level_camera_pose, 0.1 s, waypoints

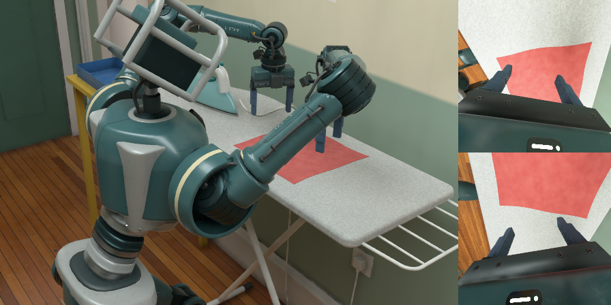R 248 632 1279, 0 100 0, 56 0 83, 88. L 119 635 1481, -1 100 -1, 98 1 20, 88. Base. Camera 809, 0 46 89, 100 0 0
R562658570500600500556500583088 L530659620499600499598501520088 B500500500

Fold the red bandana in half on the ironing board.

R563662576500600500569500573088 L532663623499600499591501542085 B501500500
